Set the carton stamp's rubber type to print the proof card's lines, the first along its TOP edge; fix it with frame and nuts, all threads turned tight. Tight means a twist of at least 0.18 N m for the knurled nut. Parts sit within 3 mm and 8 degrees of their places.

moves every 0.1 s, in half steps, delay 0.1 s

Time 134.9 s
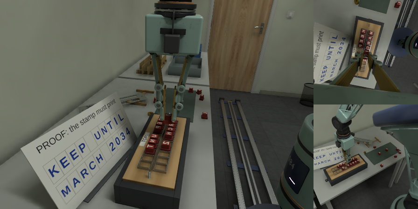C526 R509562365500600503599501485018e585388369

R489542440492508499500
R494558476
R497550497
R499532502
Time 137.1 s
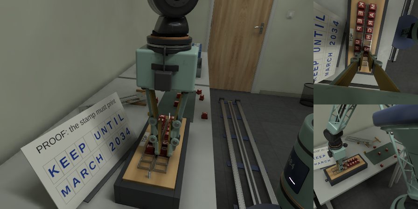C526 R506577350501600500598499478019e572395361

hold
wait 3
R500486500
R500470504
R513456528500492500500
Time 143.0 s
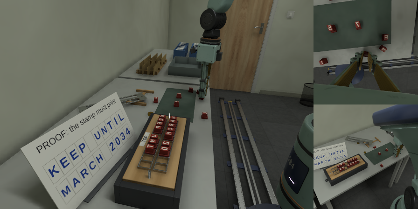C526 R561592480500600500545500589018e593401442

R474442447500514500500
R458452415501522498500
R447470394498530499500
R439480382496532500500
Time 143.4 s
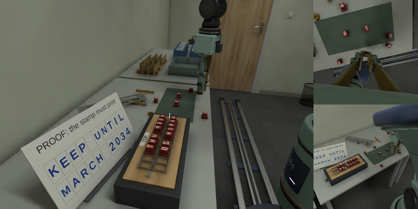C526 R554581466500600503558498582018e596393428

R441480381495532502500
R443480381494532504500
R444482384492532503500
R444480384492532503500
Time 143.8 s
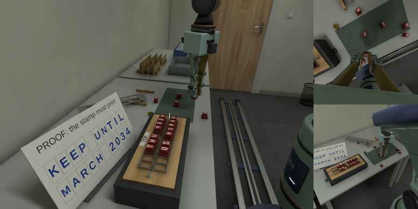C526 R542576441501600504576497565018e592390410

R444480386493532502500
R444480384493532502500
R442480383492532503500
R441480381492532503500
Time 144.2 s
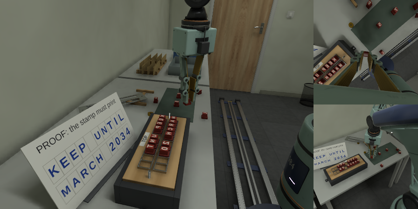C526 R530572416501600504589497545018e589388396

R441480381493532502500
R441480381493534502500
R441480381492534503500
R439480380492532503500
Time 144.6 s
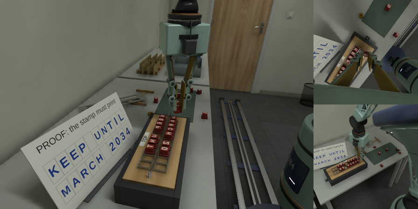C526 R517567390501600504598498520018e587388382

R439480380493532502500
R439480380493534502500
R441482381493534502500
R445494388493530502500
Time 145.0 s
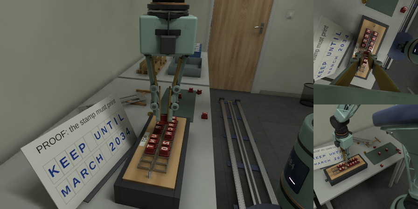C526 R505562365501600503600499495018e583389370

R451512399493526502500
R466538433495518502500
R484560470495510502500
R495556492
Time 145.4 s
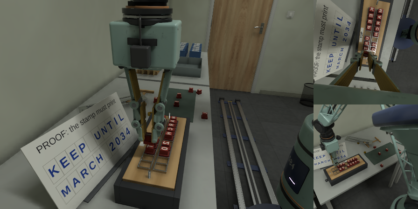C526 R496567347502600503598499479018e574394360

R498540499
R499522502
R499512502
hold
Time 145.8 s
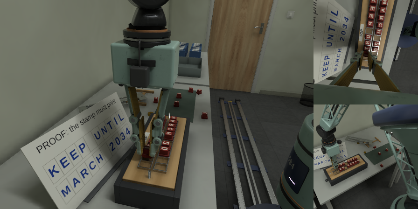C526 R495574347501600500598499478018e568398360

hold
R500502500
R500504500
R500506500
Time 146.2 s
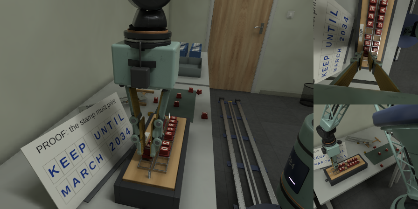C526 R496575347501600500598500478018e568398360

R500508500
R498510499
R498512499
R500508500
